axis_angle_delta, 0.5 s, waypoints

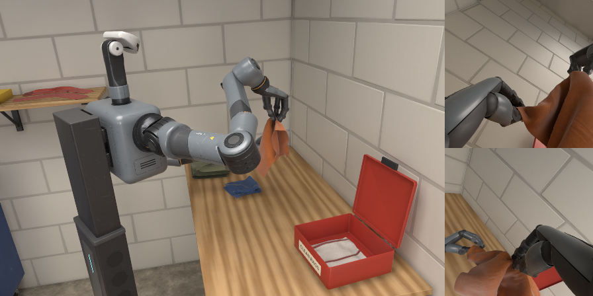R 488 -308 472, 8 -2 -100, 97 -22 8, 0, tips 15 39 124, 24 52 125, 6 52 125, -13 47 121. L 572 -232 308, 7 -100 6, -77 -9 -63, 0, tips 16 -39 125, 24 -55 126, 6 -50 126, -13 -48 121. Base. Camera -415 -1124 844, 58 73 -37, 77 -64 -6

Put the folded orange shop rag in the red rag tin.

right position: 0.7 -0.9 -1.5; rotation: -0.09 -0.73 0.67 2.2; thumb: 0.8 4.0 -2.3; index: -0.2 -2.5 -1.3; middle: 0.0 -1.3 -0.7; ring: 0.0 0.1 0.0
left position: 1.1 3.5 4.5; rotation: 0.56 -0.65 0.51 17.5; thumb: 0.7 -4.4 -2.5; index: -0.2 2.6 -1.3; middle: 0.0 1.5 -0.9; ring: 0.0 0.0 0.0
